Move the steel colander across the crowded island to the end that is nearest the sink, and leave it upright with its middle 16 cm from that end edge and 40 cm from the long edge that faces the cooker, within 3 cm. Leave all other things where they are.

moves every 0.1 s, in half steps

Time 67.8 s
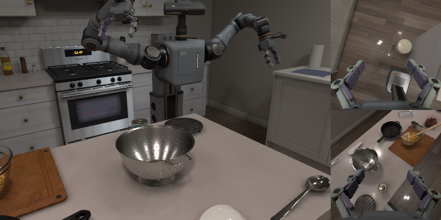C520 R458514474485573434405507530106e415520553 L646559576533591474435502424106e621503672

R499498502 L499498502
R500500500
R500504487502496496500
R501514462502492492500
R503530432505486485500
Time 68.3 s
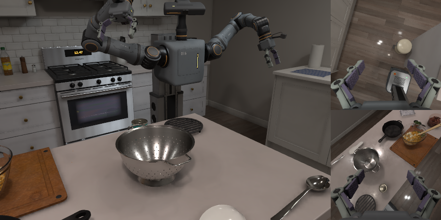C520 R458516470489574434404510527106e415522551 L646559576533591474435502424106e620503671

R502554403510484480500
R504582381514482478500
R504612368516482477500
R509640368519482476500e543610412
R513664377520484479500e549614422
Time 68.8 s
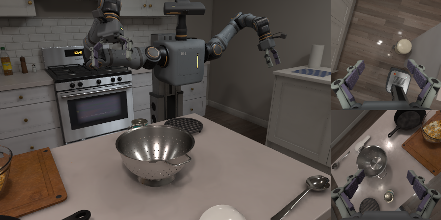C520 R458537444511581443404524516106e419538534 L646559575533591474435502424106e620503671

R518678395521486481500e553610435
R519674418521490486500e550600449
R520650443516492490500e545582464
R516610468512494495500e533558479
R509564487e519532489
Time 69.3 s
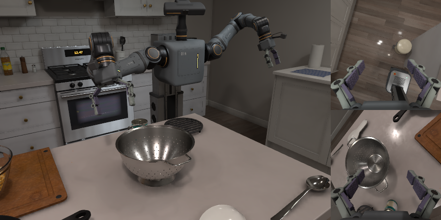C520 R462569429522587455406531513106e429558523 L646559575533591474435502424106e620503672

R504526497503500499500e510516494
hold
hold
hold
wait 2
R500496504
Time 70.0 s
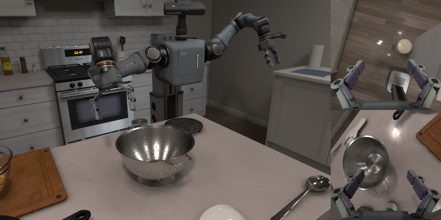C520 R462571429522587456406531513106e430560523 L646559575533591474435502424106e620503671

R499494506
hold
R499496506
hold
hold
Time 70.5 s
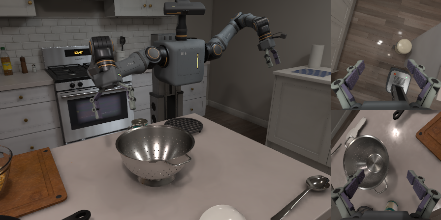C520 R462570429522587456406531513106e429559523 L646559575533591474435502424106e620503671

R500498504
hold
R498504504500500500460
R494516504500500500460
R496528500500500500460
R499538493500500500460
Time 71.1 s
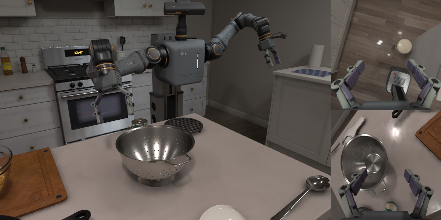C520 R462574429522587456406531513089e428558524 L646559576533591474435502424106e620503671

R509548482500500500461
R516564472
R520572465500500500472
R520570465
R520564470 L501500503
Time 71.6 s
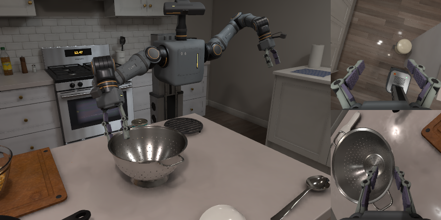C520 R464587423522587457406531514040e434567521 L646559576533591474435502424106e620503671

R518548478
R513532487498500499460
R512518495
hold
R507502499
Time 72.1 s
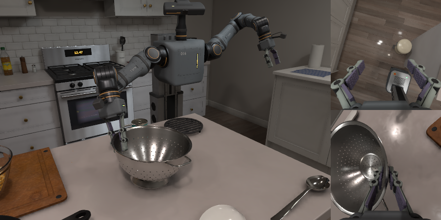C520 R465593420522587456406530514011e439572520 L646559576533591474435502424106e620503671

hold
hold
hold
R505482503
R503468504
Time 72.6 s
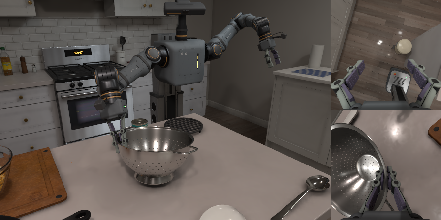C520 R466593419522587456406530513007e439572519 L646559575533591474435502424106e620503672

R504450506
R507444508
R513442509
R516450508
R512466506 L502500505
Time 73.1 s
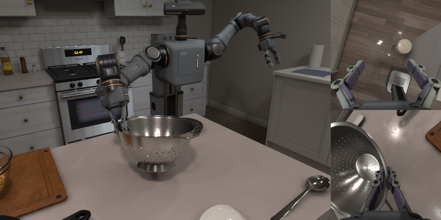C520 R468583420522587456406530513006e442570517 L646559575533591474435502424106e620503671

hold
R503490504
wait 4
R503494504
hold
hold
R501494503498500495500
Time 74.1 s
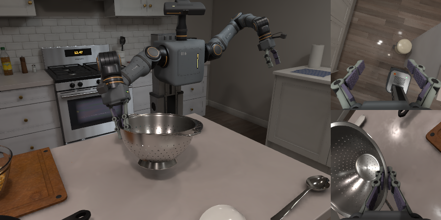C520 R469582420522587456406530513006e443570516 L646559575533591474435502424106e620504672

hold
R500494504
hold
R513494509500496500500
R534496517501492498500
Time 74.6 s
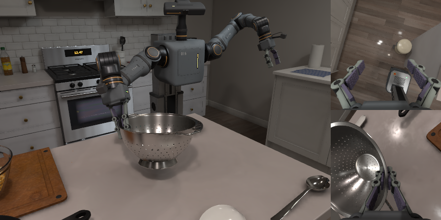C520 R469582420523587456406531513006e442570516 L646559575533591474435502424106e620504672

R562496527503486499500
R590496539503480499500
R610496544504476500500
R622494551505472498500
R629494552505472498500
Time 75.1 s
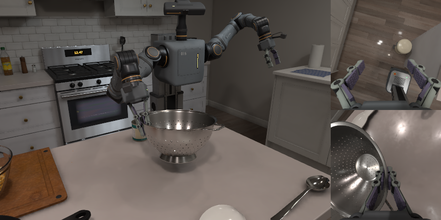C520 R488582427527589462404529500006e450575514 L646559575533591474435502424106e620503672

R630494553505470498500
R632496554507472499500
R632500554507472499500
R627504551508472497500
R620508547506474496500
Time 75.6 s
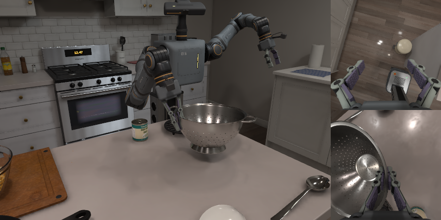C520 R515583437532591473406527482006e471582511 L646559575533591474435502424106e620503672

R604516542506476496500
R590526534504480497500
R569536528504484497500
R545542518
R523542512502494496500
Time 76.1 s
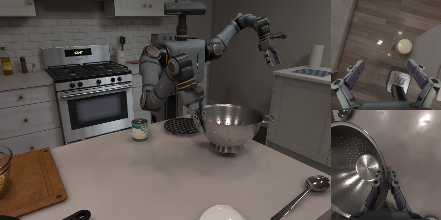C520 R534589443534592480409528470006e485586513 L646559576533591474435502424106e620504672

R508534506
R502522505
R500510504
hold
hold
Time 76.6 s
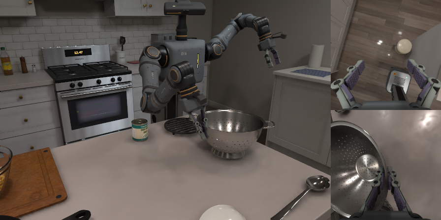C520 R535595444535591480409528469006e485589515 L646559575533591474435502424106e621504672

R499496502503500499500
hold
hold
hold
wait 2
R495494502
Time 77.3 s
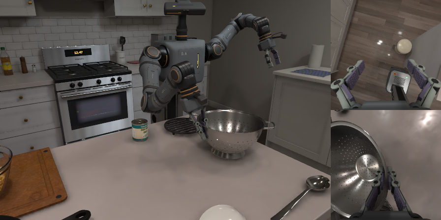C520 R535595444535592481409528469006e485589515 L646559575533591474435502424106e621504672

hold
hold
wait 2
R499498502
R499502502500500500535
hold
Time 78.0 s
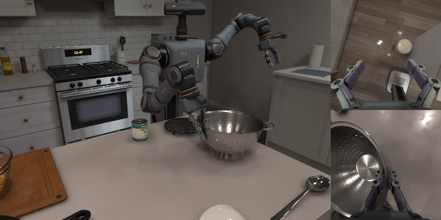C520 R535595444534592481409527469011e485589514 L646559575533591474435502424106e621504672

hold
hold
hold
R497500501
R496496503500500500514
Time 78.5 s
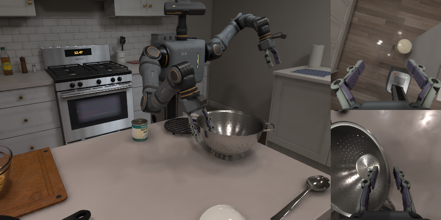C520 R535595444534592481409528469041e485589515 L646559576533591474435502424106e621504672

R489478508
R479452514499500497500
R468426528497500492500
R456412543493500487500
R452416550490500484500
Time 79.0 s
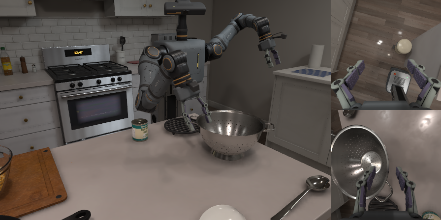C520 R530584449539590478410531468055e479587513 L646559575533591474435502424106e621504672

R457430550490500484500
R472456537495498488500
R486478522499498493500
hold
hold
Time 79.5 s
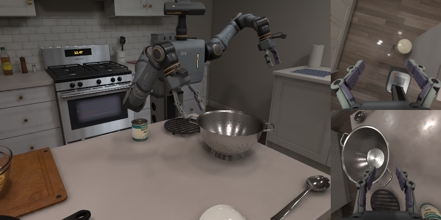C520 R525576454544586476413536467055e466585514 L646559576533591474435502424106e621503672

hold
hold
hold
hold
hold
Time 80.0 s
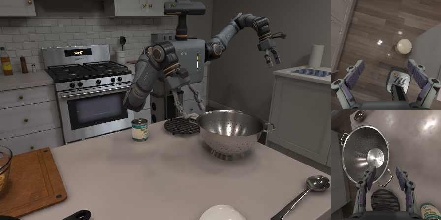C520 R525576454545586476413536467055e466585514 L646559576533591474435502424106e621504672

hold
hold
hold
hold
hold
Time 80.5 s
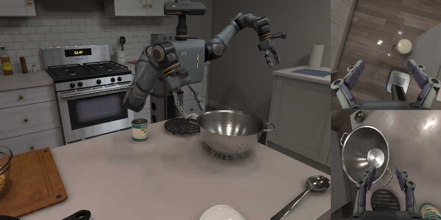C520 R525576454545586476413536467055e466585514 L646559576533591474435502424106e621504672

done
